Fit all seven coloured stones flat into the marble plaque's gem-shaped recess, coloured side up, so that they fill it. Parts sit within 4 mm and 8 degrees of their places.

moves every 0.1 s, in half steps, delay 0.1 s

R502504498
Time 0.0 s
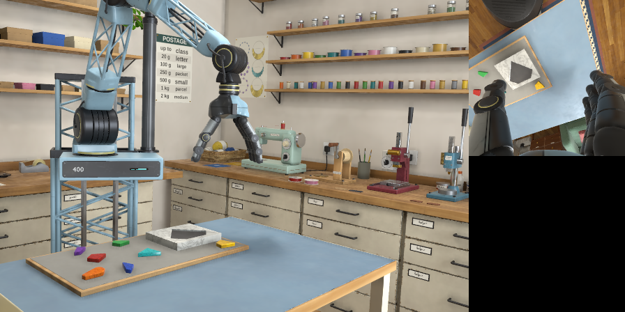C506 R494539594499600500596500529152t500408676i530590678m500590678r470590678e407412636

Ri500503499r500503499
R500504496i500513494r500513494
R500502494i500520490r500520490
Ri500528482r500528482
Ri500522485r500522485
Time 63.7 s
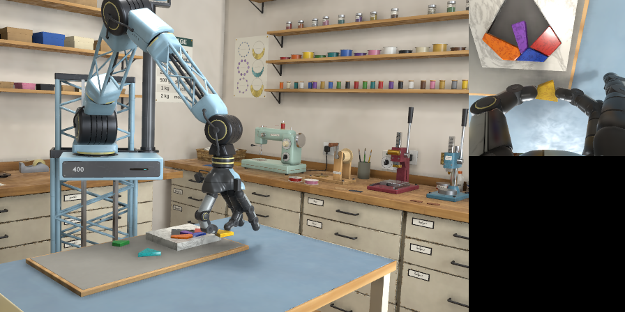C506 R491587565500600499569500573030t500471657i530610668m500525660r470610668e420440599

R440476526502476500500
R436488529500476502500
R440498528500476502500
R448504526502478502500
R453504521502482500500
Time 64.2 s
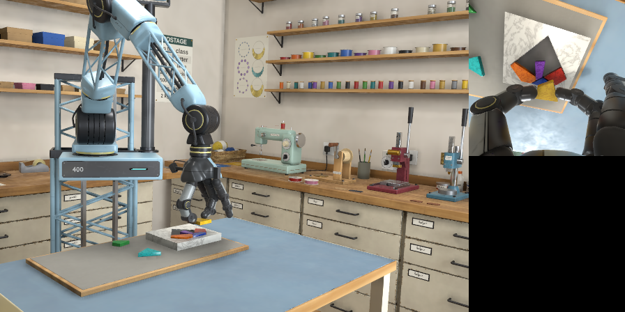C506 R475582572500600499552501586030t500471657i530610668m500525660r470610669e407430604

R457504519500484500500
R461504517500486500500
R469502514502488502500
R475502512502488502500
R478504508500490500500
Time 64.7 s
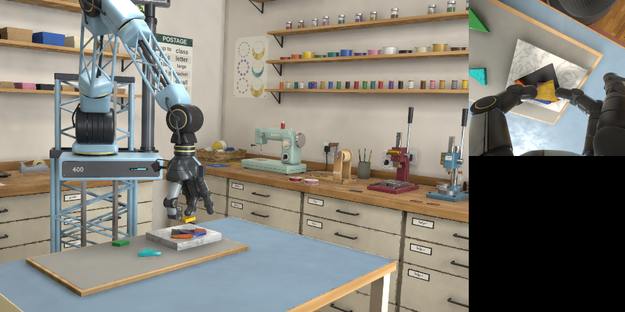C506 R464582577500600500539500592030t500471657i530610668m500525660r470610669e400426607

R482506507500494500500
R488516505500496502500
R494526502
R498528500502498500500
R500522498
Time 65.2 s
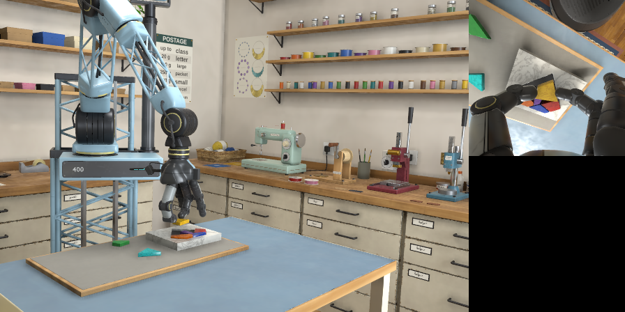C506 R460586579500600500535500594030t500471657i530610668m500525660r470610669e398426607

R500514498500500500500
R502510500
R504506500
hold
R504504500
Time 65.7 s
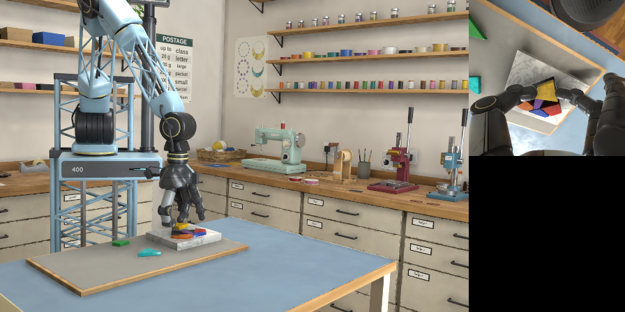C506 R460588579500600500534500594030t500471657i530610668m500525660r470610669e399427605

hold
hold
hold
hold
hold
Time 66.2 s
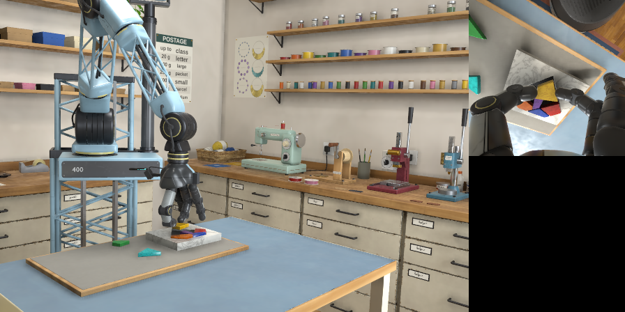C506 R460588579500600500534500594030t500471657i530610668m500525660r470610669e400427605

hold
hold
hold
R502504498
R502504498
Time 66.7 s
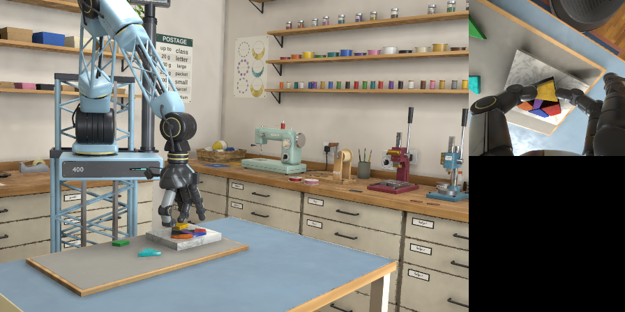C506 R460588579500600500534500594030t500471657i530610668m500525660r470610669e399427605

R502506498
R502506498
R502508498
R502510498
R502512498
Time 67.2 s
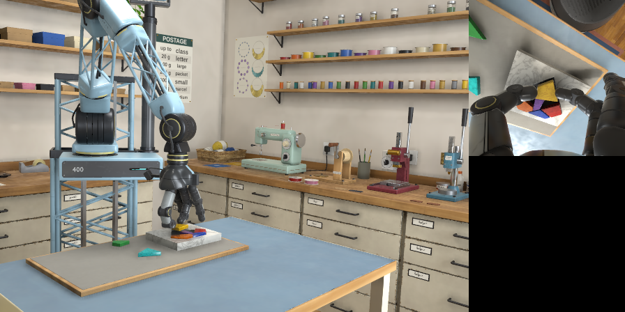C506 R460589579500600500534500594030t500471657i530610668m500525660r470610669e400427605

R502512498
R502510498500498500500
R500510500
R500508500
R500506500t500502500m500497499
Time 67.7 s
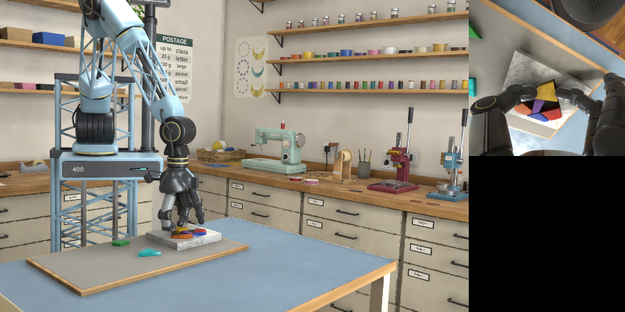C506 R460591579500600500533500594030t500471657i530610668m500525660r470610669e401429603

Rt500501500m500499500
Rt500499500m500501500
hold
Rt500498500m500502500
Rt500497500i500506496m500504500r500506496
R502504498t500498500i500510493r500510492
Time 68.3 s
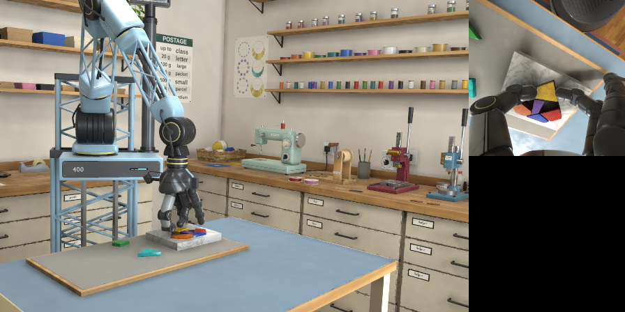C506 R460591579500600500533500594032t500470658i530610668m500526660r470610669e401429603

Ri500512491r500512491
Ri500509493r500509493
Rr500506495
Ri500503497
hold
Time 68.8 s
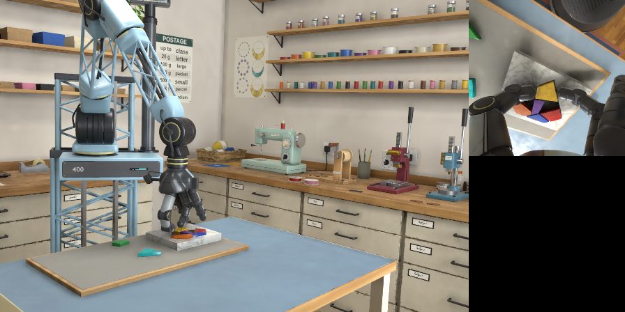C506 R460591579500600500533500594037t500469658i530623658m500529660r470623658e401429603

Ri500501499r500503497
Ri500504496
hold
R502502498i500504496
R502498498
R502492498i500503498
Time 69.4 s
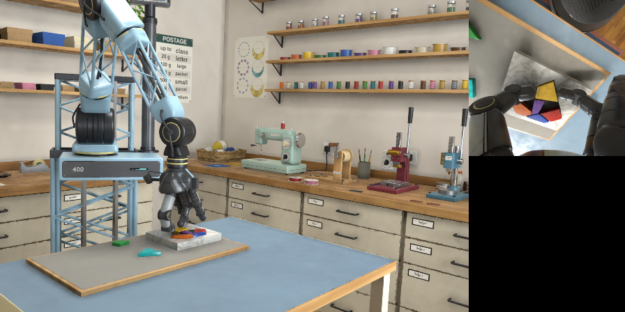C506 R460591579500600500533500594037t500468658i530622659m500529660r470622659e401429603

R502486498
R500480496500498500500t500502500m500498500r500503497
R489472489500494500500i500501499m500497499r500502498
R477468482500490500500t500507497i500496503m500488495r500499500e466468534
R460478471500484500500t500502500i500501500m500498500r500503497
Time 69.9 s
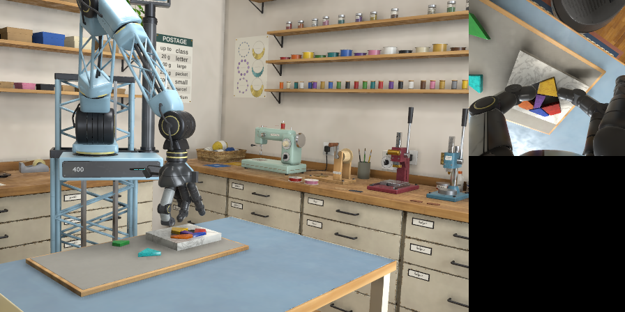C506 R459586579500600500531500595035t500469658i530624657m500528660r470622660e397426606

R451490461500478500500t500504499i500498502m500493498r500503498
R443500454500474500500t500499502i500503498m500504503r500503497
R436502450500472502500r500505496
R439504454500474502500t500499501
R445504460500476500500
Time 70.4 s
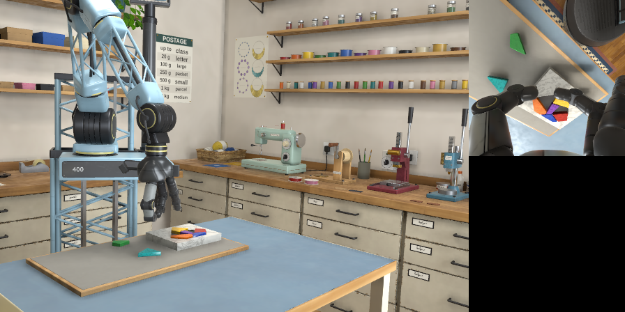C506 R445582569500600500511500599028t500472658i530625657m500524660r470622659e385425605

R453504465500478500500m500501500
R462502471500482502500
R470502476498484502500
R477502484498486502500
R485504491498488502500
